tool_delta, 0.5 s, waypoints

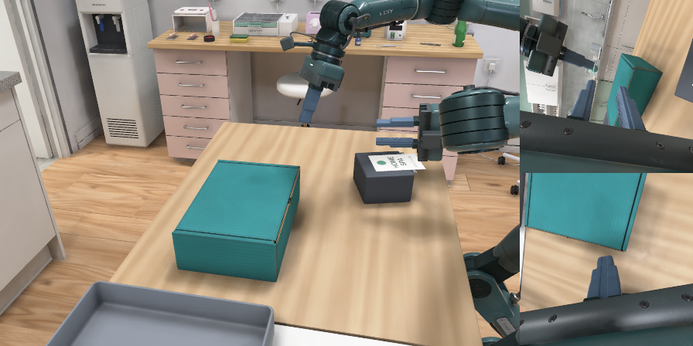R 84 392 915, -32 93 -20, -23 13 97, 0. L 243 423 895, -97 8 23, 7 100 -2, 31. Base. Camera 1411, -2 50 87, 100 3 0

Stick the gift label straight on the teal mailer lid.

R500500500 L500500500 B416440499
